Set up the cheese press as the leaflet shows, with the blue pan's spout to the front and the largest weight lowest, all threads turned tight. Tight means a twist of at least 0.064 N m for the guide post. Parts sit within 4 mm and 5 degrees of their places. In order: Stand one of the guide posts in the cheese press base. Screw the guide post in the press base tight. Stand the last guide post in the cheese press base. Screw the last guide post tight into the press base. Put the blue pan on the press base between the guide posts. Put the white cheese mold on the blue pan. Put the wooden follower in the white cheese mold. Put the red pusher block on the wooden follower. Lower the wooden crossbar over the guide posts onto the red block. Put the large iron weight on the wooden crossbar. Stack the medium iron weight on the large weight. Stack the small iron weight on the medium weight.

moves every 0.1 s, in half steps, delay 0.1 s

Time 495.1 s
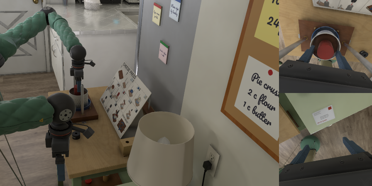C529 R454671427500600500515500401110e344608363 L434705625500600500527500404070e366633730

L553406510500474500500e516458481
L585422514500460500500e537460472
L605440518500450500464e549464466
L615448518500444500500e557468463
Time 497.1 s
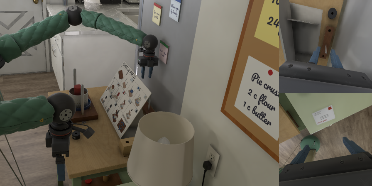C529 R453671427500600500515500401110e343608363 L532697639499600499595501531034e416622691

L520550469
L530530455
L530520452
L526510460
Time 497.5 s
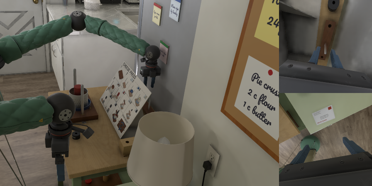C529 R454672426500600500515500401110e343608363 L538705631500600501595500532034e424627683

L516506477
L504500492
hold
hold
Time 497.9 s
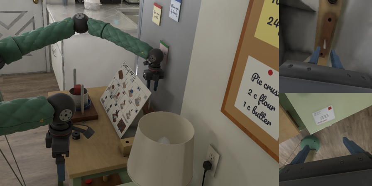C529 R454671427500600500515500401110e343608363 L540706628500600500595500532034e426628681

hold
L498514501
L498532501e515520487
L497546502e516528489
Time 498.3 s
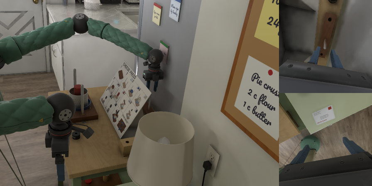C529 R453671427500600500515500401110e343608363 L540710628500600500595500532034e427629680

L496548501e516530489
L494552502e516534489
L496546501
L496536501500502500500
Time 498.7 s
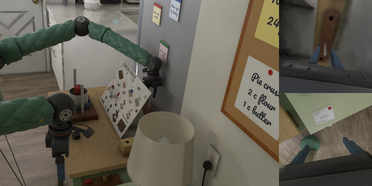C529 R454672427500600500515500401110e343608363 L539720628500600501595500532034e428633680

L496526501500502500466
L498512501
hold
hold
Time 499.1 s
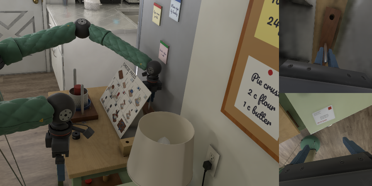C529 R454671427500600500515500401110e343608363 L539724627500600501595500531009e428636680

L497496502
hold
L497492502
L496472505
L492450510
L485436520
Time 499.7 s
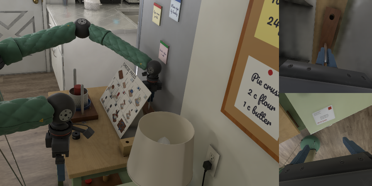C529 R454672427500600500515500401110e343608363 L539721628500600501595500531009e427633681

L476438529
L470440538e478476520
L470442540e476476521
L474438537e478478518
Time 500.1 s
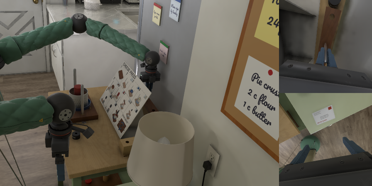C529 R453671427500600500515500401110e343608363 L534709634500600501595500531009e420627688

L479432529e484482511
L485410517e488474501
L491390508e492462488
L496374501e495454479
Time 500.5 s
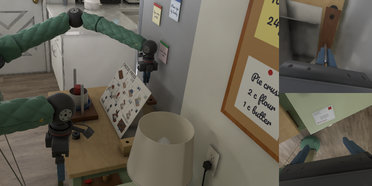C529 R454671427500600500515500401110e343608363 L531693639500600501595500531009e415619690

L494368499e497456478
L486372500e494458480
L473376499e486458487
L450384498e473456499
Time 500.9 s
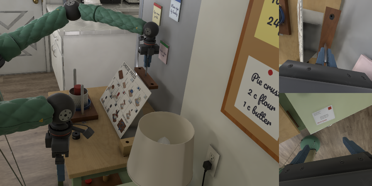C529 R454672427500600500515500401110e343608363 L529667639500600501595500531009e411608689

L427396492499498498500e461458514
L403424489e448468531
L385448485500498500500e439476542
L373478485e435488547
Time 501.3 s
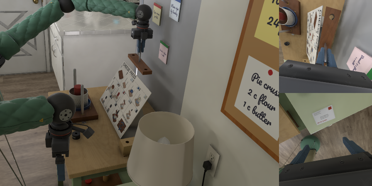C529 R453671427500600500515500401110e343608363 L513648637501600501595499532009e397600697

L373498485e438496548
L372512484498498501500e439504549
L374518483e440508546
L374520483e442512542
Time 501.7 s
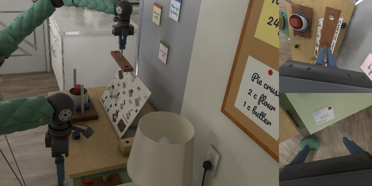C529 R453671427500600500515500401110e344608363 L486648633501600500594499533009e381600708

L371520482499498503500e442514542
L369520483e442514540
L371524485500498500500e443518537
L372530484500498500500e445522536
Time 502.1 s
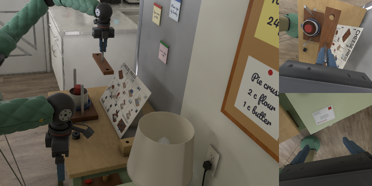C529 R453671427500600500515500401110e344608363 L460652629500600501594500534009e367603717

L379534484e452522533
L399540487e463522528
L420544490498498501500e473524521
L453544496e490524514
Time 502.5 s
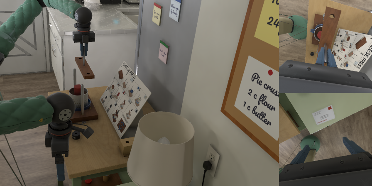C529 R453671427500600500515500401110e344608363 L437660625501600501594499535009e357607724

L480536499e505514504
L496520501
hold
hold
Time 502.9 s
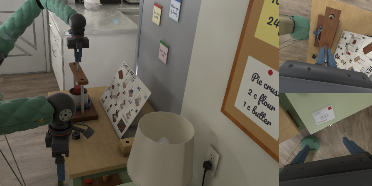C529 R454672427500600500515500401110e344608363 L434667625500600500594500535009e357609725

hold
hold
L497506502500502500500
L497516502
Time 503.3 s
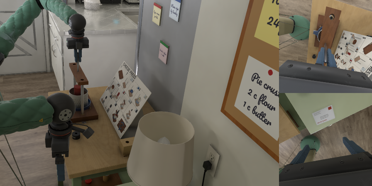C529 R453671427500600500515500401110e344608363 L433667625500600500594500535009e357610725

L497520502
L498522504
L498528504
L497536502
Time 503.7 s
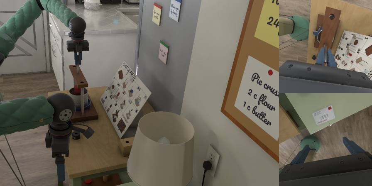C529 R454671427500600500515500401110e344608363 L434672625500600500594500535009e358612726

L497546499e516510499
L498552501e516510499
L497542502
L497526502
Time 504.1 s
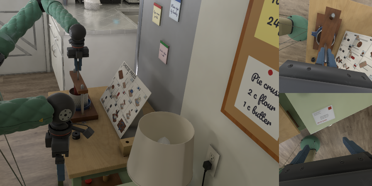C529 R454671427500600500515500401110e344608363 L434683625500600500594500535009e359615726

L497510502
hold
hold
L498498501500500500520
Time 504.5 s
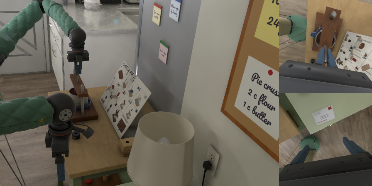C529 R453671427500600500515500401110e344608363 L433685625500600500594500535009e360616726

hold
hold
hold
L497494502
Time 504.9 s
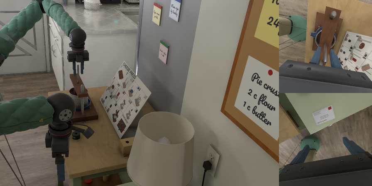C529 R454671427500600500515500401110e344608363 L434685625500600500594500535029e360616726

L497472502
L497442502
L498408501e490466490
L504388495499496498500e494454480
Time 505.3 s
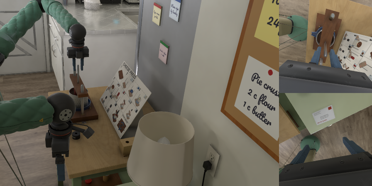C529 R454671427500600500515500401110e344608363 L434675625500600500594500535029e358612726

L533396475496480498500e521444466
L567428456493460497500e552444452
L596458439489448495500e576442438
L606486432490442492540e583450433
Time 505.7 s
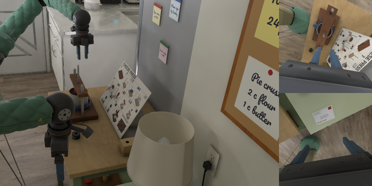C529 R453671427500600500515500401110e344608363 L446658616503600496583500556029e366600716

L605502430492440491540e583454430
L605510430490438490540e583458423
L606512432491436487534
L607514433494438487500
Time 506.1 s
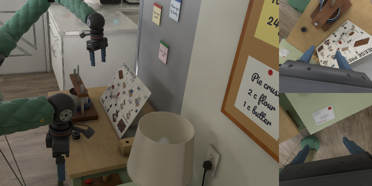C529 R454672427500600500515500401110e344608363 L469660601511599493550500587082e382591701

L607516433495438486500e584464403
L610518434495438486500e583464394
L608516435497440485500e581466386
L607516436500440486500
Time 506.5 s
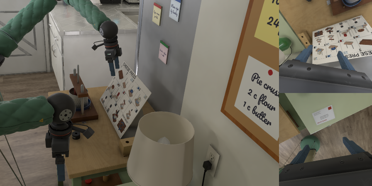C529 R454672427500600500515500401110e344608363 L493663587522598498507500600082e398582680

L605516437501438484500
L607516436501438484500
L605516437503438486500e578494349
L603516441505440487500e580512348
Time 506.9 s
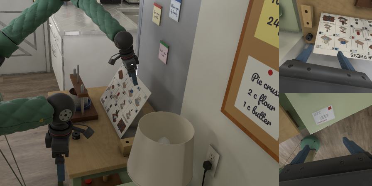C529 R454672427500600500515500401110e344608363 L515667574528595511464500593082e413578653

L604518440507438485500e591546357
L601526442508440487500e590566363
L598540445508442490500e594592365
L589550446508446490500e588604367
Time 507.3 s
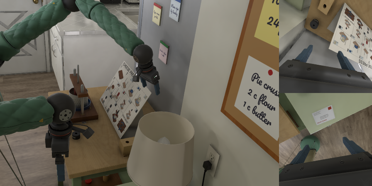C529 R454671427500600500515500401110e344608364 L538673560527592529427499569082e429589626

L579572453509450492500e579616368
L568588458508456494500e570624372
L550604470507468495500e567644415
L535616481505478497500e560654449
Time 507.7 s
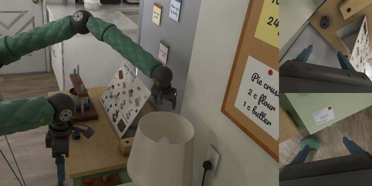C529 R454672426500600500515500401110e344608364 L553690551519589541410499543082e443611605

L520626494503486498500e544636465
L509620499502492496500e535622476
L501606502e529606482
L498588501e520584479
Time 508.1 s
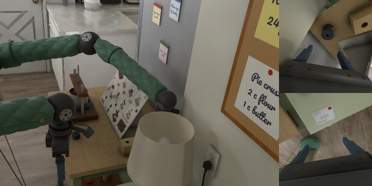C529 R454672427500600500515500401110e343608364 L556716549517588544407500536082e450633603

L497564502e512558475
L496546501
L498518501
hold
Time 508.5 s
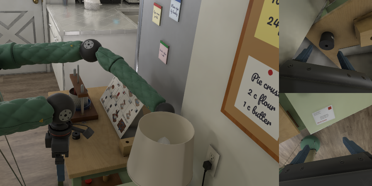C529 R453671427500600500515500401110e343608363 L556726549517588544407500536082e452639602

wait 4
L497496502
hold
hold
L497516507
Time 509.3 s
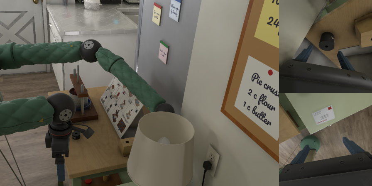C529 R454671427500600500515500401110e343608364 L556726549517588544407500536082e452639602

L498536511
L500552514
L502548513
L501542512
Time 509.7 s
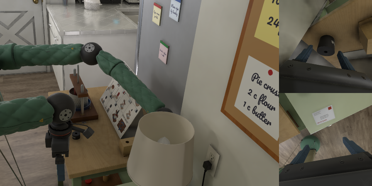C529 R454671427500600500515500401110e344608364 L557736551517588544407500536082e453645603

L500530510500500500460
L497514507500500500460
L497502502500500500460
L497496502500500500460
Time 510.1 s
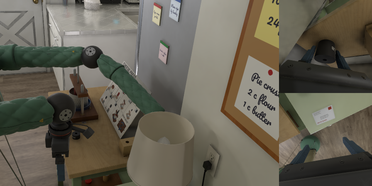C529 R453671427500600500515500401110e343608363 L557741553517588544407500536057e453648603

L498496501500500500490
L498496501500500500490
L498492501500500500490
L497472499
L495448496
L493426490
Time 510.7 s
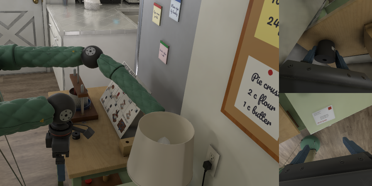C529 R454672427500600500515500401110e343608364 L557737552517588544407500536057e453645603

L490414485
L488404486
L492398491
L496388501
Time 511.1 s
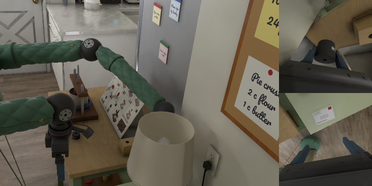C529 R453671427500600500515500401110e343608363 L555719549517588544407500536057e451635604

L498374504500502500500
L490368507500504500500
L481366511500508500500
L469372519499516498500e478432525
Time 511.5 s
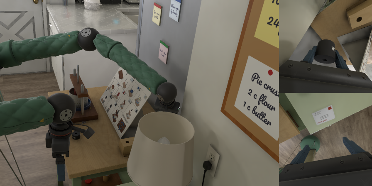C529 R454672427500600500515500401110e343608364 L554694550518588543408500539057e447621608

L456380531499526498500e472424548
L439394542500536500500
L426412551500542500500
L413430560500550500500
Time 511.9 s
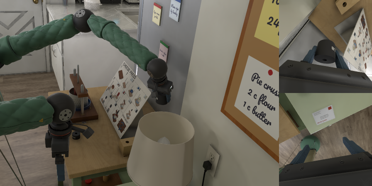C529 R453671427500600500515500401110e343608364 L542673558529588537420501560057e437602627

L405448563500556500500
L400462566501558502500
L397474566501560502500
L396480564500560500500e434498633
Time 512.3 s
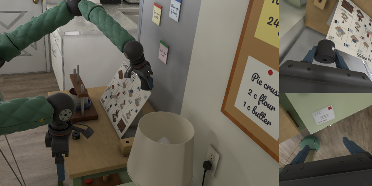C529 R453671427500600500515500401110e343608363 L522665571541588523451500587057e423594658

L393482567500560500500e428508632
L391482568500562500500e424522633
L393482567500562500500e422534627
L391482568500562500500e415542624
